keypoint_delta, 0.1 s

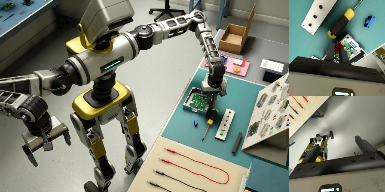R -318 806 553, 0 100 0, -76 0 -65, 110. L 308 1083 1032, 0 100 -1, -100 0 -6, 16. Base. Camera 2005, -2 71 70, 100 2 0

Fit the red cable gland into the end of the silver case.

R500500500 L493503553511499488491499514 B500500500
